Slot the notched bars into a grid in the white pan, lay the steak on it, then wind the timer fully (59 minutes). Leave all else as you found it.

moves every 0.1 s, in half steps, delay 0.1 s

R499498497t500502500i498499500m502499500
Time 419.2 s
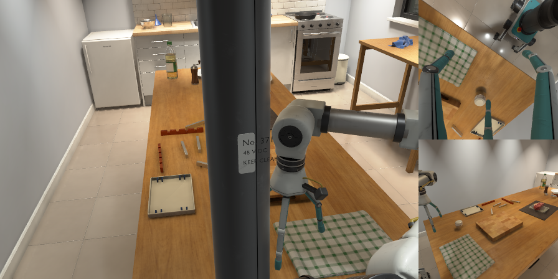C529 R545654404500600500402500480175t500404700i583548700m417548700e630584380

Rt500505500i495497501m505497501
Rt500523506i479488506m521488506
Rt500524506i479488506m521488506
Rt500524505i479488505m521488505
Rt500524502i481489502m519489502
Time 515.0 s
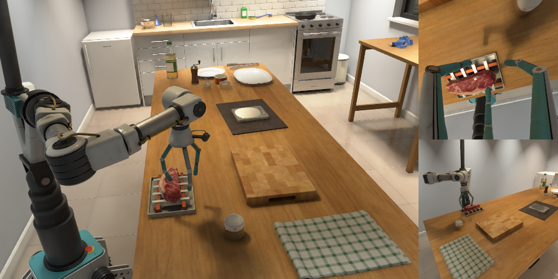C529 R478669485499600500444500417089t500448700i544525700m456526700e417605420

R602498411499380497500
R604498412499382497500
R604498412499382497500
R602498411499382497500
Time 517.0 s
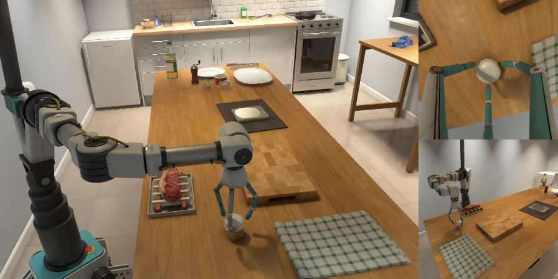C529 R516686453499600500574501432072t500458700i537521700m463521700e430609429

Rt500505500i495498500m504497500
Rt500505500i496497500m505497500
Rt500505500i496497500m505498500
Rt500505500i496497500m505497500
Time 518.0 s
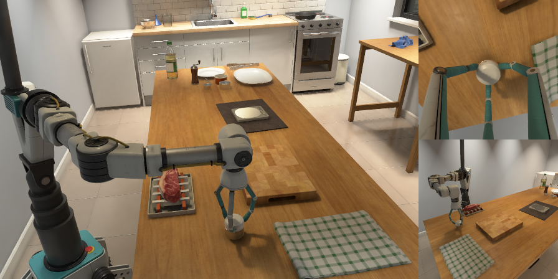C529 R517687454500600500574500432055t500467699i529517699m470518699e430610429

R498512499500524500500t500534489
R498512499500552500500
R498512499500588500500
R498512499500616500500
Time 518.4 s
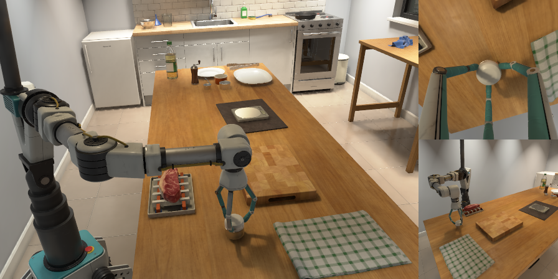C529 R516687454500600500566500425055t500468698i530517699m471519699e430610429

R498512499500634500500
R498512499500640500500i455476482m543471482
R498512499502642501500
R496512499502644501500
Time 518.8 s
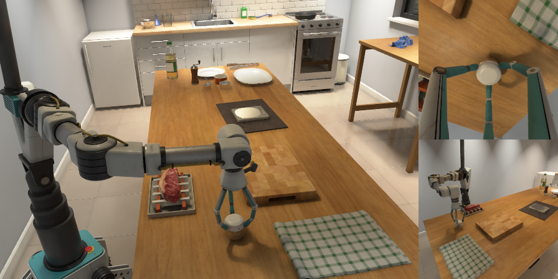C529 R517687454501600500503500400055t500468698i530517699m471519699e430609429

R496512499501644503500
R496512499499644502500e505510504
R496512500499644502500i454477481m543471481
R496512500500644500500
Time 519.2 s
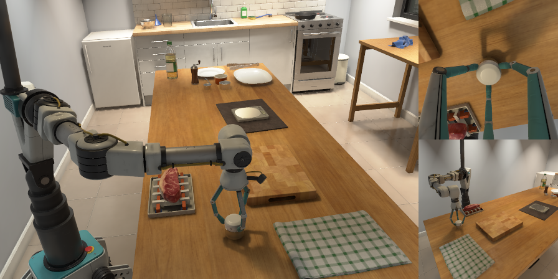C529 R517687454500600500430500428055t500468698i530517699m471518699e430609429

R494512500500644500500t500535489i455475482m544473482
R495512502500644500500
R495512502500644500500
R495512502500644500500
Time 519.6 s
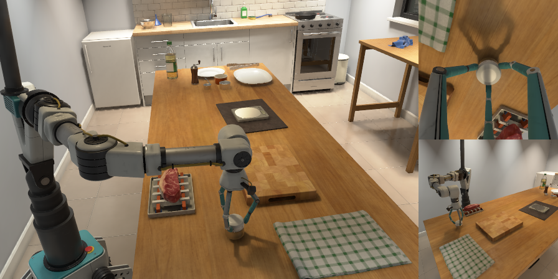C529 R517687453500600500400500501055t500467698i530516699m471518699e430609429

R495512502500644500500
R495512502502644501500e506508502
R495512502502644501500
R497512503500644500500
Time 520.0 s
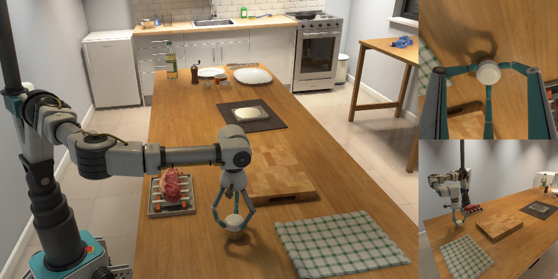C529 R517687453501600500432500573055t500467698i530516699m471518699e430608429

R497512503499644502500
R497512503499644502500
R497512503500644500500
R497512503500640500500
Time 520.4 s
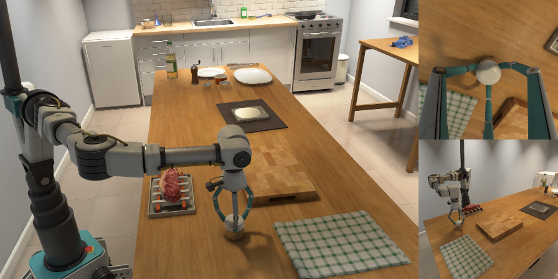C529 R517687453500600500506500600055t500467698i530516699m471518699e430609429

R499512504500624500500
R499512504500600500500
R499512504500564500500
hold
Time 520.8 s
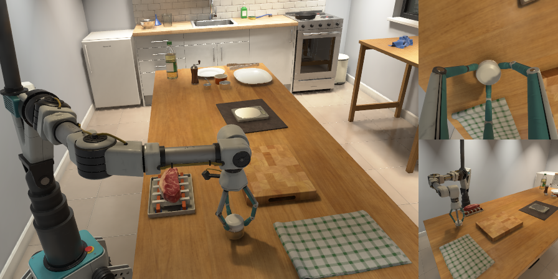C529 R516687453501600500570500571055t500467698i530516699m471518699e430608429

hold
hold
hold
R499504502t500527493i466481488m534480488e509510506
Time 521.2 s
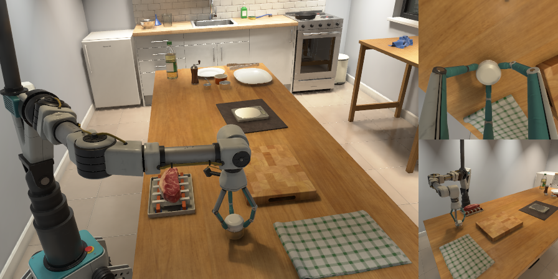C529 R516687453501600500580500560055t500467698i530516699m471518699e430608429

R499498502t500509498i488493497m512493497e509510506
R499496502t500499500i500500501m499500500e509508506
R499492502500496500500t500499500i501501500m499501500e505504504
R497492501500478500500t500499500i501501500m499501500e505504504
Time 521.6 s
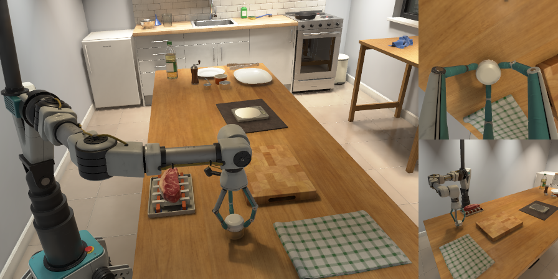C529 R517687453500600500580500560058t500465698i531516699m469518699e430609429

R497494503500454500500t500499500i501501500m499501500
R495494502500420500500t500496500i504502500m496502500
R496494500500394500500t500495501i504503500m496502500
R496496500500378500500
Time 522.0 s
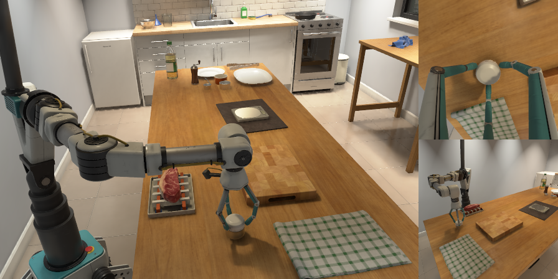C529 R517686454500600500559500581065t500462698i534518699m466520699e430609429

R496498500500372500500
R497498501500370500500
R497496501500372500500m500499500
R497496501500388500500
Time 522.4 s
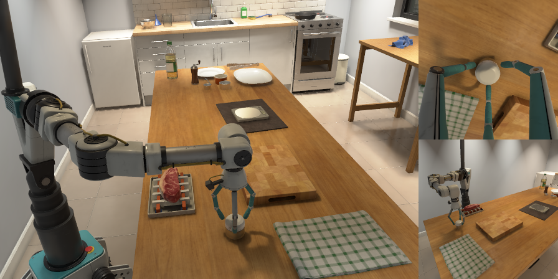C529 R517686454500600500491500600070t500459699i536520699m464521699e430608429

R496498500500410500500e509508506
R496498500500442500500
hold
R497496501
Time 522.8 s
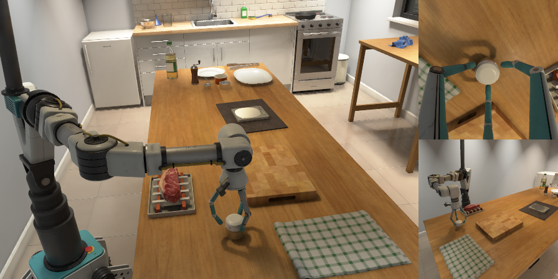C529 R517686454500600500446500584070t500459699i536520699m464521699e430608429

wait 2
Rt500502500i498499500m502499500
Rt500505500i496498500m504498500
hold
Rt500504500i496498500m504498500
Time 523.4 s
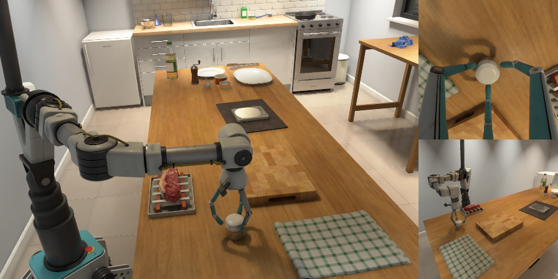C529 R517686454500600500444500583066t500461699i534519699m466520699e430609429

Rt500499500i496498500m504498500
Ri496498500m500500501
Ri496498500m499500500
Rt500506499i493497499m507496499
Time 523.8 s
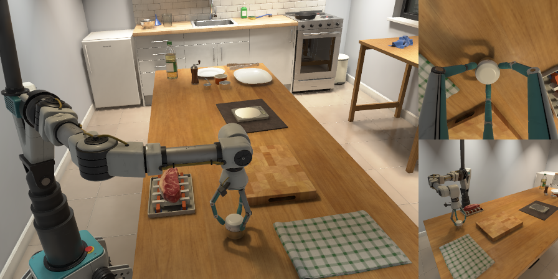C529 R517686454500600500444500583060t500462699i529517699m468519700e430609429

Rt500520496i477487493m525485493
Rt500533491i461478485m540477485
Rt500536489i456475481m545474481
hold
Rt500534490i457474481m544473481
hold
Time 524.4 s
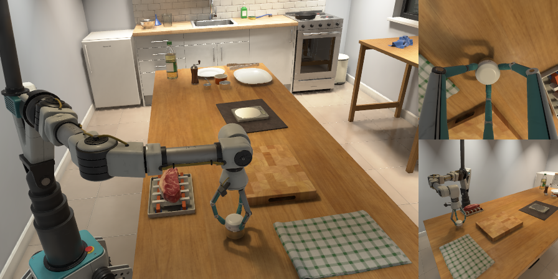C529 R517687454500600500444500583055t500466698i527517699m470518699e430609429

hold
R497502501
R497506501
R496510500
R496514500500502500500
R497514501500522500500
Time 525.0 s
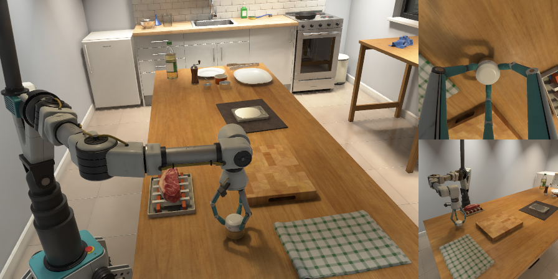C529 R517687454500600500444500583055t500465698i527516698m471518699e430609429

R498514499500548500500
R498514499500580500500
R498514499500606500500
R496514499499622502500
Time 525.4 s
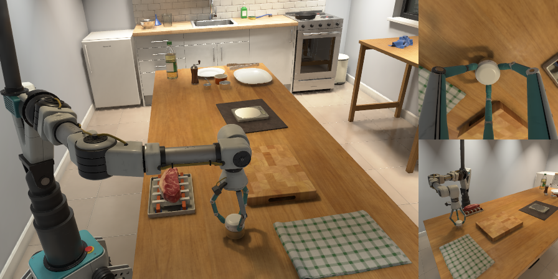C529 R517687454501600500469500595055t500466698i528516698m471518699e430608429

R496514499499630502500e505506504
R496514499499632502500e505510504
R496514499500630500500
R496514499499614502500
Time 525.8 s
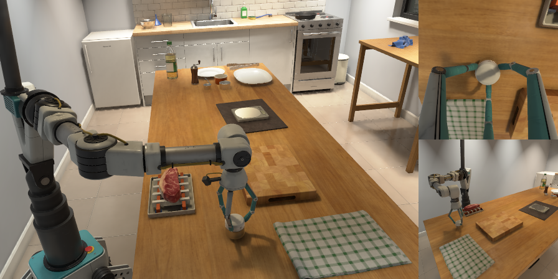C529 R517687454501600500540500592055t500466698i527517698m471518699e430608429

R496512499499592502500
R496514499499560502500
Rt500534490i457476482m542473482
hold
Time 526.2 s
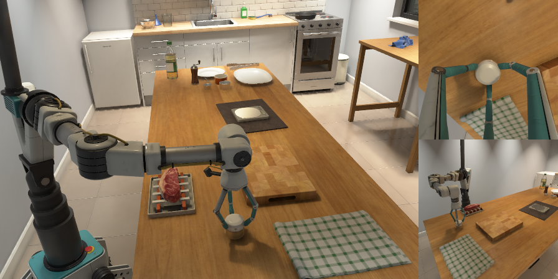C529 R517687454500600500578500562055t500466698i529516698m472519698e430609429

R496512499
hold
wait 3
Re504488506
hold
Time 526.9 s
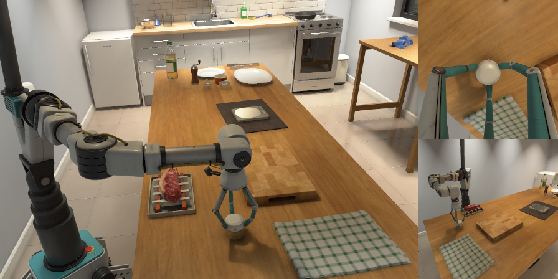C529 R517687454500600500580499561055t500466698i529516698m472520698e430609429

Re504480506
Re504482506
Re507474509
hold
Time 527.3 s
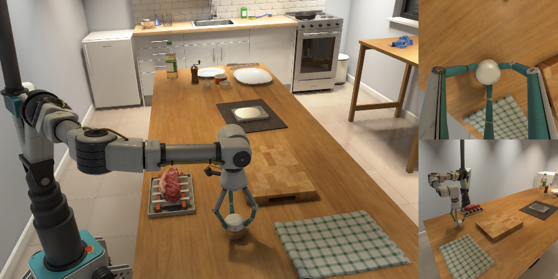C529 R517687454500600500580499560055t500466698i529516698m472520698e430605430

Re505480509
Re507480509
Re508474512
Re511472515
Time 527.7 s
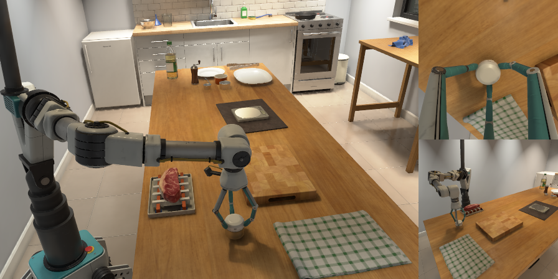C529 R517687454500600500580500561055t500466698i529516698m472520698e430601430

Re507474514
Re510472517
Re510472517
Re512470520
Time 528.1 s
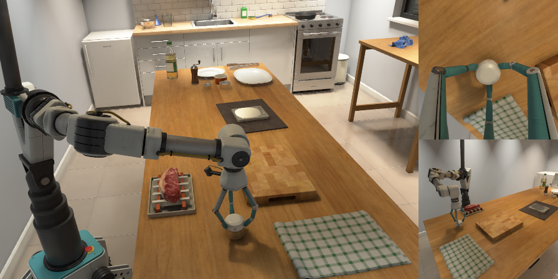C529 R517687454500600500580500560055t500466698i529516698m472520698e431595432

Re513470522
Re514470525
Re515468527
Re515470527
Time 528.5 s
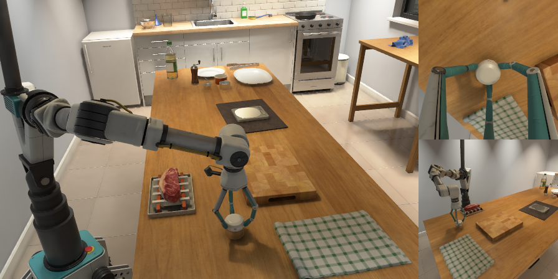C529 R517687454500600500580500560055t500466698i529516698m472520698e432588435

Re516470530
Re515470532
Re516470534
Re518474535
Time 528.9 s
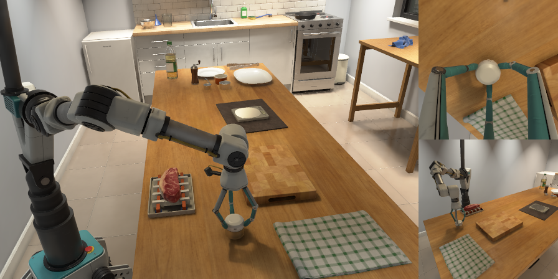C529 R517687454500600500580500560055t500466698i529516698m472520698e433581440

Re519474538
Re519478538
Re521478540
Re520480542
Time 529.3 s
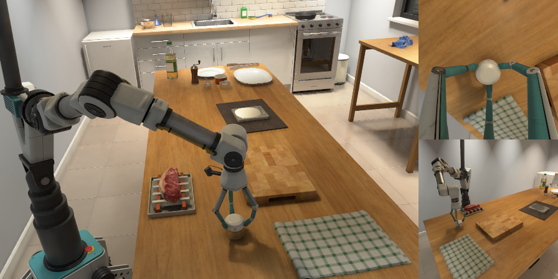C529 R517687454500600500580500560055t500466698i529516698m472520698e435574446

Re522482543
Re523484546
Re521486545
Re521490545
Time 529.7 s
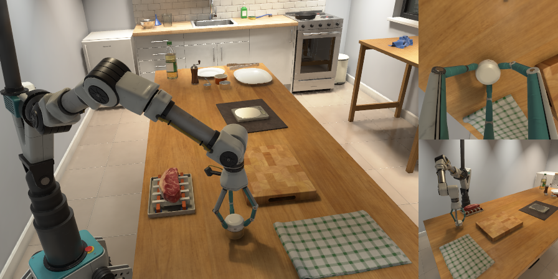C529 R517687454500600500580500560055t500466698i529516698m472520698e438568453

Re521492545
Re523494546
Rt500527493i464480487m534478488e523496546
R496506500t500511498i486492497m513491497
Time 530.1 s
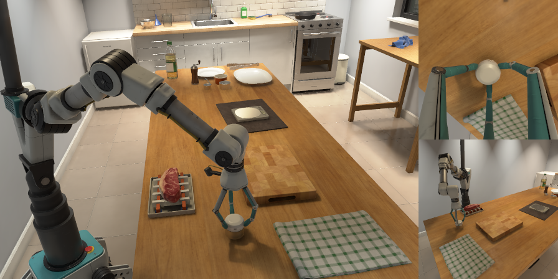C529 R517687454500600500580500561055t500466698i529516698m472520698e440565461

R496498499t500499500i500500501m500500501
R496496500t500499500i501501500m499501500
Rt500499500i501501500m498501500
R496494500t500498500i501501500
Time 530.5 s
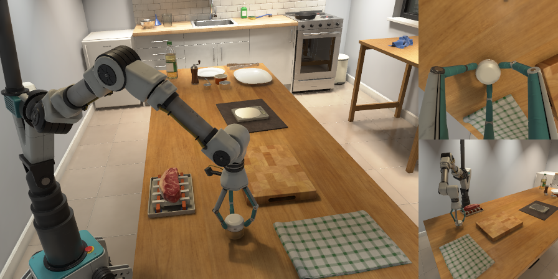C529 R517687454500600500580500560060t500464698i532517699m471521699e441563465

R496490500t500495500i504503500m495502500
R496468500t500488501i511507500m490504500
R497440501t500484501i514509500m485506500
R508402507500496500500t500486501i513508500m486506500
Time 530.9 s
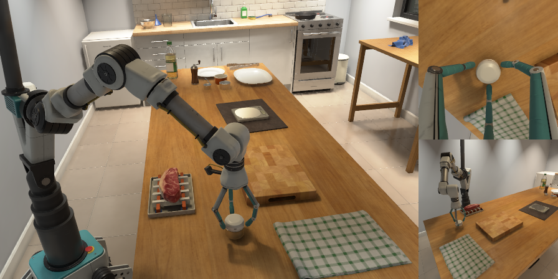C529 R517685453500600500580500560077t500454699i539522699m463524699e440562466

R525376514500492500500
R562392533500480500500
R599426550500470500500
R618466560500464500500
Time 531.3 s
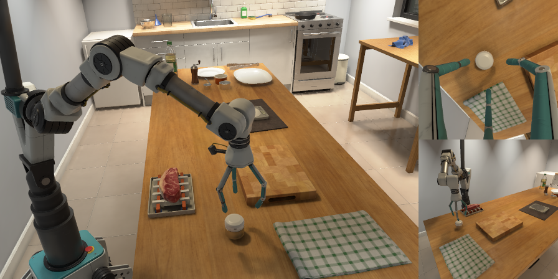C529 R523667457500600500576500565099t500444699i549528699m452529699e438556469

R619488558500464500500
R605496550500468500500
R582496539501474498500
R563494531499480497500
